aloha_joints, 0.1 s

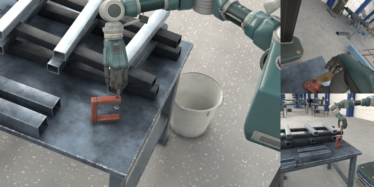R joints 82 35 -87 77 121 -83 -85, 530 -72 876, 0 -1 -100, -56 83 0, 49, tips 15 15 125, 21 79 126, 4 79 126, -13 80 122, -28 82 110. Torso joints 629. Camera 158 906 1923, 20 -66 -73, -92 -37 9
[1.435, 0.617, -1.518, 1.348, 2.106, -1.452, -1.488, 0.52, 0.015, 0.015, 0.125, 0.021, 0.079, 0.126, 0.004, 0.079, 0.126, -0.013, 0.080, 0.122, -0.028, 0.082, 0.110, 0.629]

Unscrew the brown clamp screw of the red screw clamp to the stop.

[1.430, 0.766, -1.528, 1.563, 2.007, -1.135, -1.033, 0.55, 0.015, 0.013, 0.125, 0.021, 0.081, 0.126, 0.004, 0.081, 0.125, -0.013, 0.081, 0.122, -0.028, 0.083, 0.109, 0.629]
